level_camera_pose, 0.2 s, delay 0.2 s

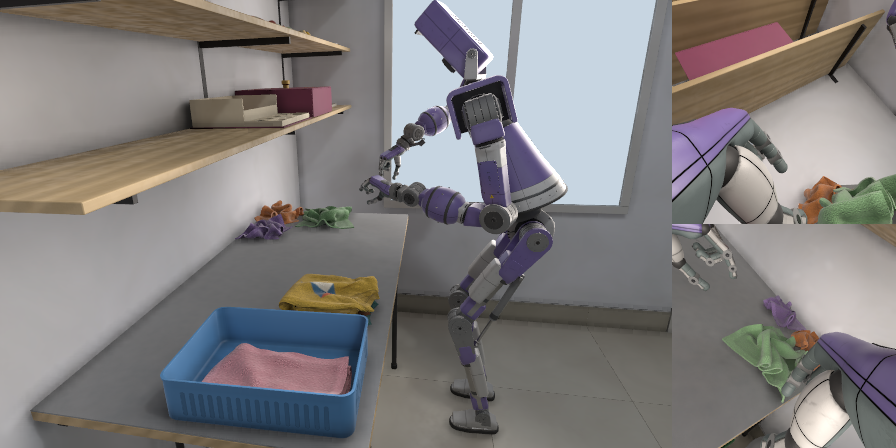R 211 407 1837, -13 99 -5, -93 -14 -34, 28, tips 15 17 124, 15 77 125, 6 44 74, -10 40 66. L 100 422 1594, -61 61 50, 46 79 -41, 26, tips 15 -18 124, 15 -75 126, 6 -43 75, -10 -40 66. Base. Camera 569, -1 32 95, 100 3 0
R553602709487599495407486466028t500500500i500500500m500500500r500500500 L525606649439561550546579459026t500500500i500500500m500500500r500500500 B500500500

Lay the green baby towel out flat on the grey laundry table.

R553602709487599495407486466027i500499500r500500499 L521611643440571537560570462026r500499499
